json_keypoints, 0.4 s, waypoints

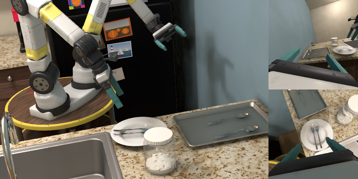R 534 -183 172, 34 22 -91, 56 -83 0, 104. L 505 344 241, 80 -59 -7, -56 -71 -43, 110. Camera 1564 -1488 976, -53 73 -42, 83 55 -9
{"right": {"points": [493.6, -209.7, 281.4, 499.4, -131.2, 171.6, 568.4, -234.5, 171.7]}, "left": {"points": [408.2, 415.1, 249.9, 468.5, 298.3, 213.4, 541.0, 390.4, 269.5]}}

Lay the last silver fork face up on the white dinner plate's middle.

{"right": {"points": [493.4, -209.7, 283.4, 497.5, -129.0, 173.4, 569.5, -236.9, 173.4]}, "left": {"points": [408.0, 415.3, 249.9, 468.3, 298.5, 213.3, 540.7, 390.6, 269.6]}}
